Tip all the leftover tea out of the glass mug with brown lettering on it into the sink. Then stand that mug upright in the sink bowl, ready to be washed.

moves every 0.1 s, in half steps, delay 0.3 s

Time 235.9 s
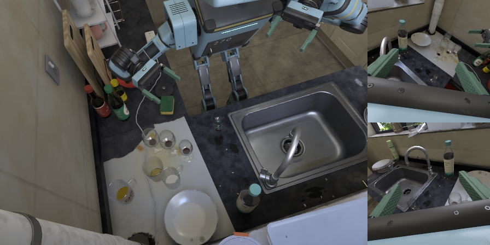C559 R472671384578523442441498419110e412721458 L571645406441538429423498564110e662671461

hold
R511500483500506496500
R527502456501516487500
R543504428507522479500
R554508411517526477500
R550510414525524484500
R534510430531518490500
R521512445533516493500
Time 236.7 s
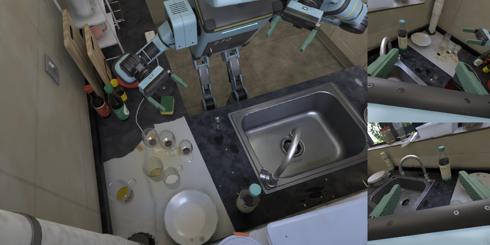C559 R479672372573517434432508427110e411720456 L571645406441538429423498564110e662671461

R507514458532514495500
R498512467531514494500e498442478
R493512471530512496500e514488467
R487518465539514496500e537528443
R481526460549516498500e553536426
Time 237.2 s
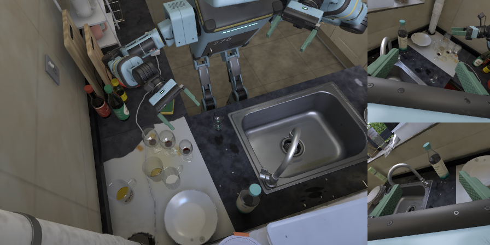C559 R485675356563531429422532446110e405694447 L571645406441538429423498564110e662671461

R475532454558518498500e560516421
R462538449569522499500
R450544447574526502500
R435548448570532507500
R422550447561540513500
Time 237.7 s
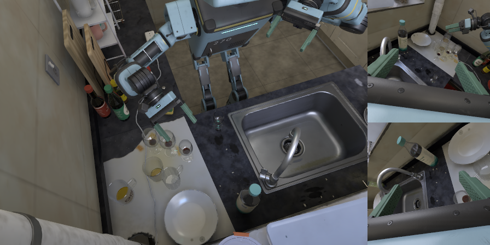C559 R479682345554559440418553478110e416697432 L571645406441538429423498564110e662671461

R400554445548548525500
R383558442531552538500
R373558445514550549500
R372554447498544556500
R379548451484534557500
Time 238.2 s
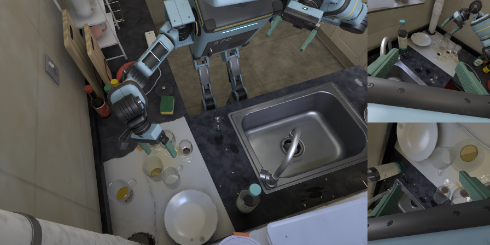C559 R457696331529590468417540539110e432688414 L571645406441538429423498564110e662671461

R395540458480520553500
R416532469481510542500
R443520480486506529500
R472510489492502514500
R493504496497500505500
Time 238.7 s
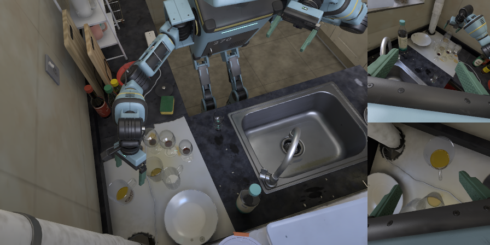C559 R427709320474589463423504564110e435685412 L571645406441538429423498564110e662671461

hold
R500500500
R497504498500500500495
R489520496
R481540494
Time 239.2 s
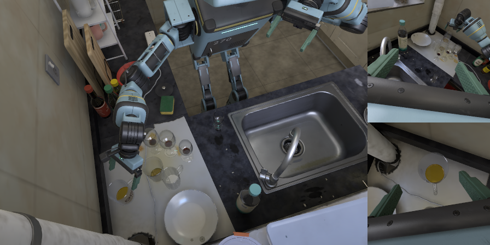C559 R421711318464584459424500565110e433687413 L571645406441538429423498564110e663671461

R474556490
R474564485
R477562483
R483558481
R486552483
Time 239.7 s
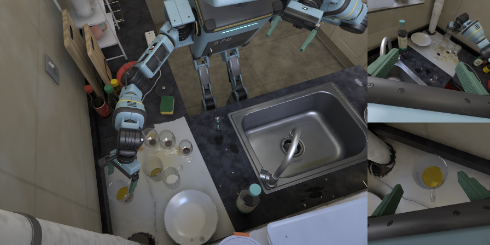C559 R416720316464584459424499565105e433689413 L571645406441538429423498564110e662671461

R487546486
R489538487498500499500
R492534486
R492528489
R495520493
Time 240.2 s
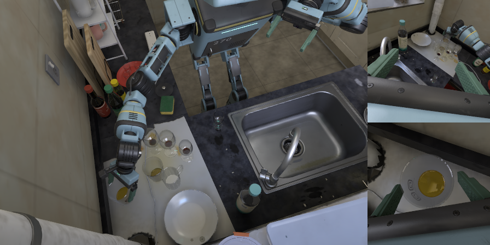C559 R412735312464584459424499565105e438693411 L571645406441538429423498564110e662671461

R496510495
hold
R500500500
R500500500500500500460
R500500500500500500460
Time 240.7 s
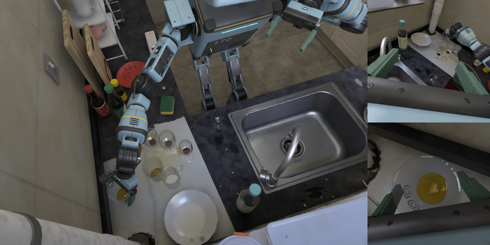C559 R410741310465584459424500565105e443694408 L571645406441538429423498564110e662671461

R500500500500500500460
R499500502500500500460
R500500500500500500490
R500500500502500501490
R502496501502500501490
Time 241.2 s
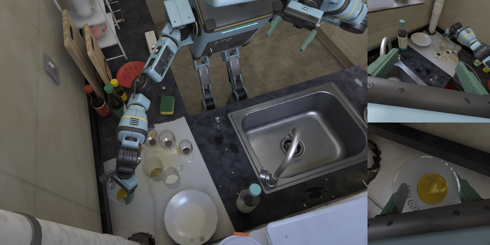C559 R410740310465584458424500565081e444694408 L571645406441538429423498564110e662671461

R501484503
R502464505
R505440507
R509422509
R509408509
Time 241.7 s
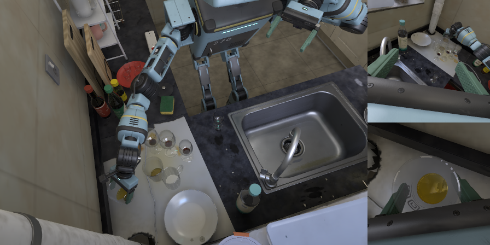C559 R410739310464584459424499565081e443693408 L571645406441538429423498564110e663671461

R513400510
R523398513499498502500
R537408516499494502500
R552424518500492500500
R560446515500490500500
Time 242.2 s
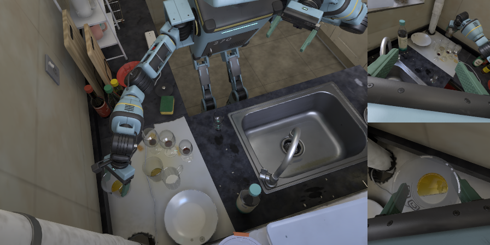C559 R413716312465584459424500565081e439686410 L571645406441538429423498564110e662671461

R558466514500490500500
R544482511
R523494504500496500500
R507498499
hold
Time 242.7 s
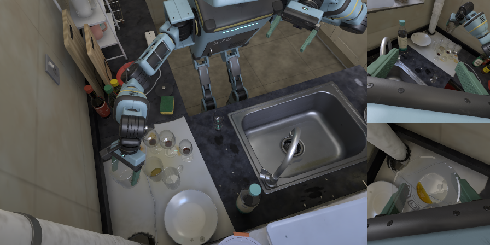C559 R427700316467584456419499559081e436682411 L571645406441538429423498564110e662671461

hold
R524496506498496499500
R553494511500492500500
R579494519501488498500
R599494523501484498500
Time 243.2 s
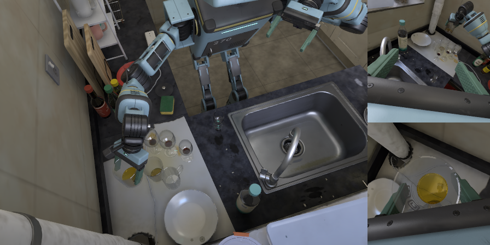C559 R429700316468584456418500558081e436682411 L571645406441538429423498564110e662671461

R611496532501480498500
R623500539502478497500
R626504545502478497500
R624504548503480495500
R622506552503480495500
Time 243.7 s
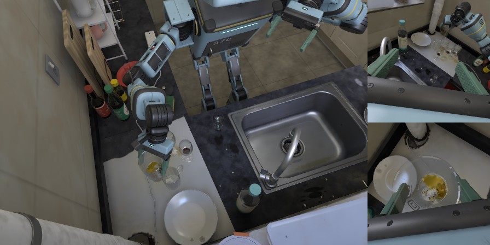C559 R454699322476584452411501545081e437685411 L571645406441538429423498564110e662671461

R620508555503478495500
R621510558504478493500
R620512560504478493500
R616512562506478494500e531496485
R617514565507478492500e537490484
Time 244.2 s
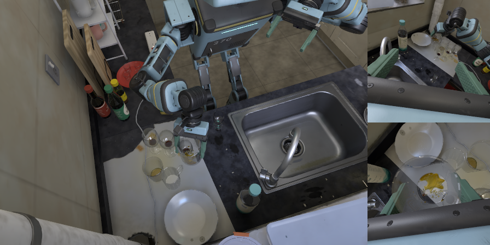C559 R488701335490586450404504526081e443690408 L571645406441538429423498564110e662671461

R613512568507480492500e538490485
R612516569506480494500e545494484
R611516571506478494500e554504485
R611518571508478493500e561510486
R609518572509480491500
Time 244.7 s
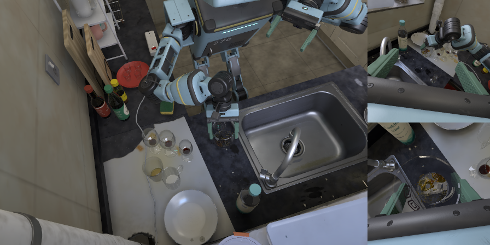C559 R521706352505589454401510507081e453690403 L571645406441538429423498564110e662671461

R608518574508480493500
R607516575508480493500
R606516573511482492500
R599516569514484492500
R596516567514484492500
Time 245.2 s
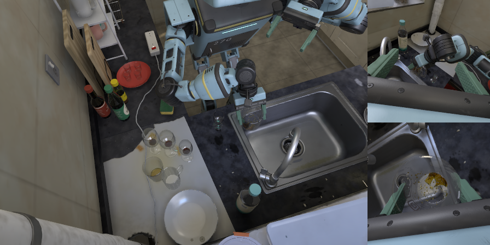C559 R551711371519591463402516489081e470693400 L571645406441538429423498564110e662671461

R591512562514486492500
R586510559514490492500
R581510556517492491500
R576508552518494492500
R570504546519496490500
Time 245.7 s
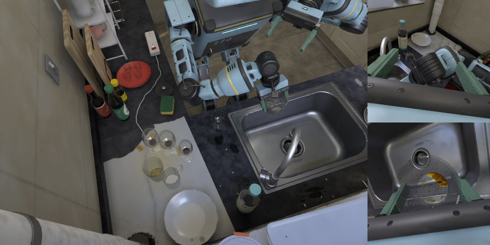C559 R579716389531593478406526477081e491696401 L571645406441538429423498564110e662671461

R563502542520498488500
R559502538523502488500
R557500534526504487500
R552494529532510484500
R546490521537516479500
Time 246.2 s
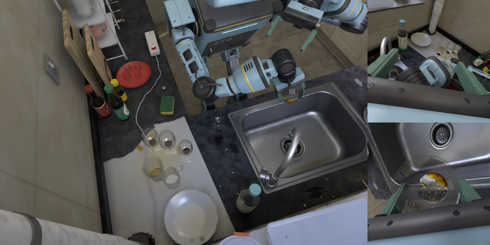C559 R599718402540592495410538480081e507699405 L571645406441538429423498564110e662671461

R532486509538522477500
R518484496537524475500
R509482491535524474500
R506482490532522475500
R504482489530522475500
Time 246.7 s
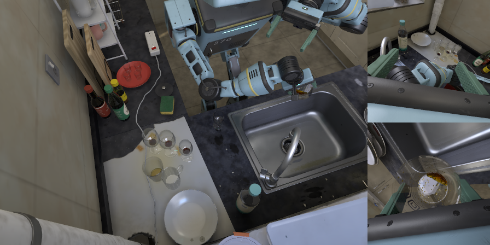C559 R611717407557581516418556508081e513706410 L571645406441538429423498564110e662671461

R504482489527520476500
R501482489525520475500
R498482487524520474500
R497484485522520473500
R498484487523518471500
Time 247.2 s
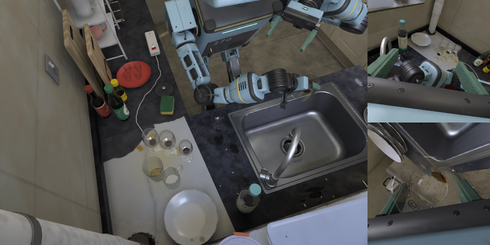C559 R613713404578559521438567540081e508717412 L571645406441538429423498564110e662671461

R495484488521518470500
R494484485519520470500
R493486484519520470500
R490488485519520470500
R489488487517518470500
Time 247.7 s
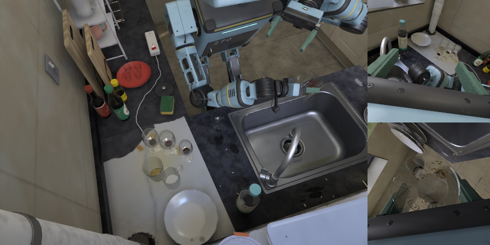C559 R612709400593533514466569563081e503730419 L571645406441538429423498564110e662671461

R490490490513516473500
R492492493509512480500
R496494495505508487500
R497496498503504490500
R497498498503504490500
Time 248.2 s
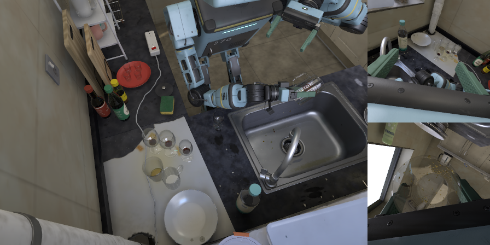C559 R609706397600506500496564576081e500743430 L571645406441538429423498564110e662671461

R497498498502504492500
R498496499503504495500
R498496499503504495500
R497496498502504492500
R497496498502504492500
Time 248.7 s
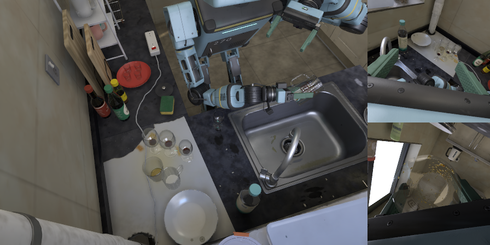C559 R608706396600498496505562578081e499746435 L571645406441538429423498564110e662671461

R497498498504502493500
hold
hold
hold
R507496508495498509500
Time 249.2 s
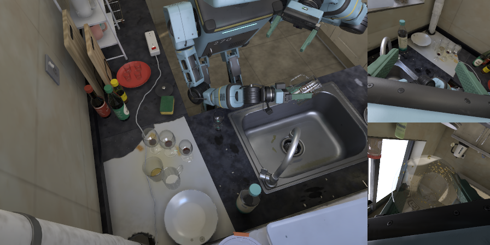C559 R608705395599492492511560580081e500748438 L571645406441538429423498564110e662671461

R512496516492496518500
R513496521489494528500
R512500523487492536500
R508502518484488541500
R502504513479488546500
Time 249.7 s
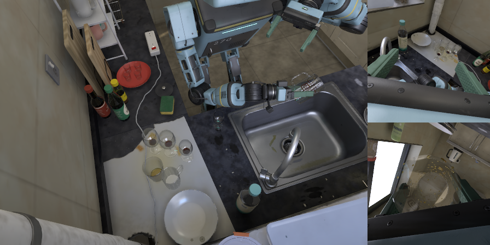C559 R609705398600502495503564577081e500747436 L571645406441538429423498564110e662671461

R496508507478488547500
R490510501478488547500
R483512493476488546500
R477512487475488545500
R473516483473488544500
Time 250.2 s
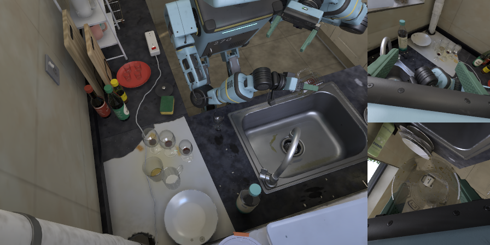C559 R610707401590543501466569564081e503732421 L571645406441538429423498564110e662671461

R471520482472488546500
R468524480471488543500
R467528477471488543500
R465536472469490543500
R465544472468490542500
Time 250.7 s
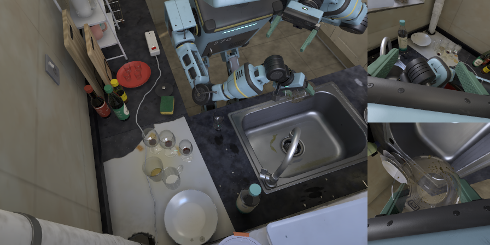C559 R603711397563578495430559541081e506713410 L571645406441538429423498564110e662671461

R465556469468490542500
R467564468469492540500
R473576467471494536500
R481584469474496531500
R487588470478498522500
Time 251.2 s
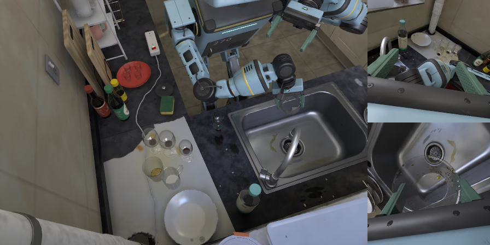C559 R593724389528592474408534519081e507703406 L571645406441538429423498564110e662671461

R491590472483498518500
R492590473487500516500
R494590474487500516500
R495588476488500514500
R494588478489500512500e520520518
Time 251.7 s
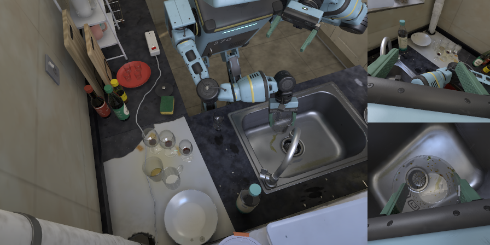C559 R588748380506589455401512511081e509706408 L571645406441538429423498564110e662671461

R497578485491500509500e519510515
R499568490494500506500e519514515
R500552496
R500534500
R501516503
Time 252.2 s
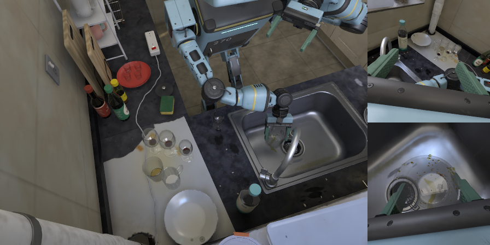C559 R586772374495584446401501510081e514712413 L571645406441538429423498564110e662671461

R501504503
hold
hold
R500500500
R500504500
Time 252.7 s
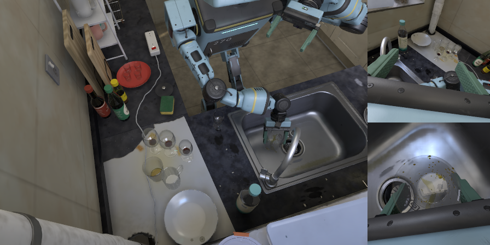C559 R586779374495584446401500510081e516715415 L571645406441538429423498564110e662671461

R500508500
R502508501
R501508503
R499508502e505496498
R500508500e505492498
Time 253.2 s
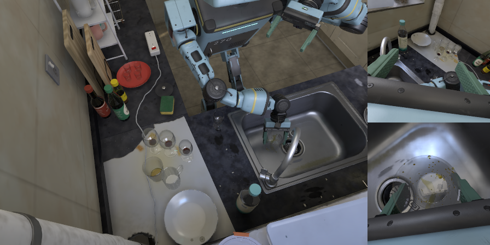C559 R586780373495584446401500510081e516716415 L571645406441538429423498564110e662671461

R500508500e505492498
R499508502e505496498
R500498500e500502500
hold
hold
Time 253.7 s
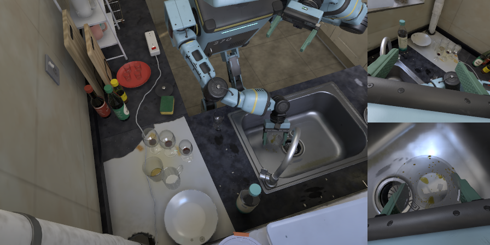C559 R586783374495584446401500510081e517715416 L571645406441538429423498564110e662671461

hold
R499498502
hold
R500500500500500500528
hold
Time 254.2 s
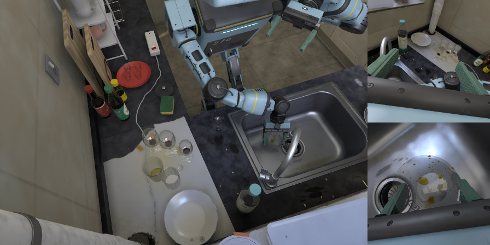C559 R586783374495584446401500510081e517715416 L571645406441538429423498564110e662671461

hold
hold
R500498500
R500486504
R499470511
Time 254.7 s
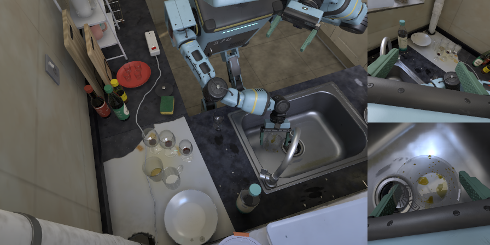C559 R586783374495584446401500510109e517715416 L571645406441538429423498564110e662671461

R499450518
R503434524
R503418531
R500406537499500502500
R501402539e502446480
